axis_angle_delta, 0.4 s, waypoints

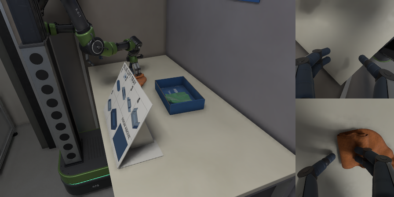R 443 55 25, 5 -17 -98, 28 -94 18, 44, tips 0 -31 145, 12 30 147, -12 30 146. L 189 205 112, 37 4 -93, -78 -52 -34, 66, tips 0 42 146, 12 -41 146, -12 -41 147. Base. Camera 156 -1223 625, 24 81 -53, 95 -30 -4

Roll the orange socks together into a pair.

right position: 0.0 -0.1 -0.3; rotation: -0.98 0.22 -0.01 0.6; gripper: 4.4; thumb: 0.0 0.0 0.0; index: 0.0 0.0 -0.1; middle: 0.0 0.0 0.0
left position: 0.0 0.0 0.0; gripper: 6.7; thumb: 0.0 0.0 0.0; index: 0.0 0.0 0.0; middle: 0.0 0.0 0.0
base: 0.0 0.0 0.0
